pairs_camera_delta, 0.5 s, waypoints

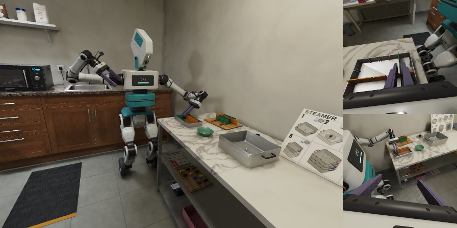R -400 -239 1137, 70 62 37, 2 50 -87, 128. L 109 5 1356, -71 70 -12, -44 -30 84, 16. Base. Camera 466, 5 -95 -31

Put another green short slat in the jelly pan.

R: position x=+0 y=+0 z=+0 | L: position x=+12 y=-30 z=-13 rotation rx=-0.3 ry=-4.3 rz=-1.4 | base forward=+0 left=+0 turn_left=+0.0
